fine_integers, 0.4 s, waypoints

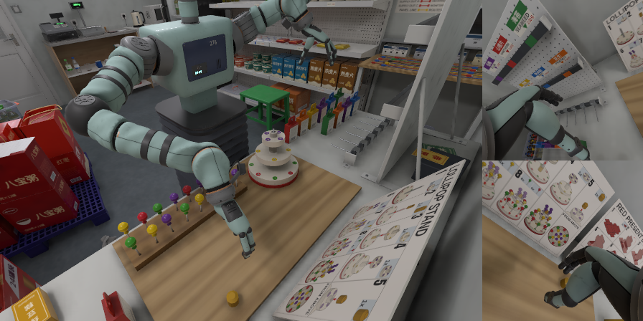R 591 -333 104, 0 0 -100, 97 -26 0, 45, tips 13 10 104, 18 68 106, 3 68 105. L 421 201 357, 0 0 -100, -87 -50 0, 81, tips 13 10 103, 18 -89 104, 3 -90 105. Base. Camera 838 -525 577, -60 52 -61, 69 72 -7
59097,-33262,10380,24915,19134,3,4500,1270,1039,10442,1758,6798,10582,320,6801,10538,42051,20084,35696,27192,-15696,-31,8060,1269,1032,10331,1781,-8904,10426,343,-8953,10525,0,0,0

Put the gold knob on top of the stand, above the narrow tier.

64099,-41647,6213,25813,17903,127,4534,1255,1050,10442,1755,6816,10583,323,6806,10534,42047,20095,35704,27186,-15690,-33,8060,1267,1032,10331,1784,-8904,10426,341,-8953,10525,0,-1,0
